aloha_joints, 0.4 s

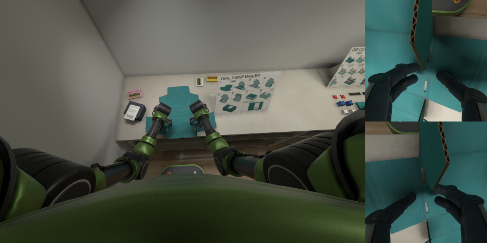R joints -16 6 73 -24 -85 -71, 472 -120 31, 1 27 -96, -2 96 27, 30, tips 0 -26 146, 12 21 146, -12 21 146. L joints -19 6 72 -23 -87 -66, 469 94 30, 2 -27 -96, -1 96 -27, 30, tips 0 26 146, 12 -21 146, -12 -21 147. Torso joints 797. Base. Camera 90 -4 978, 39 -2 -92, -6 -100 0
[-0.339, 0.110, 1.259, -0.407, -1.516, -1.158, 0.24, 0.000, 0.026, 0.146, 0.012, -0.021, 0.146, -0.012, -0.021, 0.147, -0.275, 0.098, 1.276, -0.418, -1.485, -1.246, 0.23, 0.000, -0.026, 0.146, 0.012, 0.021, 0.146, -0.012, 0.021, 0.146, 0.797, 0.000, 0.000, 0.000]

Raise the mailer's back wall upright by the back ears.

[-0.279, 0.164, 1.249, -0.368, -1.481, -1.218, 0.21, 0.000, 0.023, 0.145, 0.012, -0.020, 0.146, -0.012, -0.021, 0.147, -0.220, 0.155, 1.260, -0.376, -1.453, -1.301, 0.21, 0.000, -0.022, 0.145, 0.012, 0.021, 0.146, -0.012, 0.022, 0.146, 0.797, 0.000, 0.000, 0.000]
